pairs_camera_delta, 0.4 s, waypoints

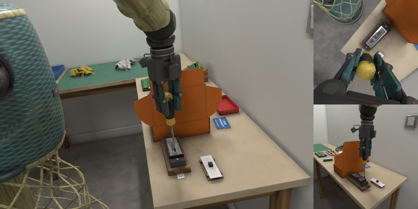R 35 2 712, 13 89 43, 83 -33 45, 31. Camera 549, -12 -90 -42

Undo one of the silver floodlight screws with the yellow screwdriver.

position x=+6 y=+2 z=-4 rotation rx=+4.5 ry=+33.2 rz=+15.6 grip=-9
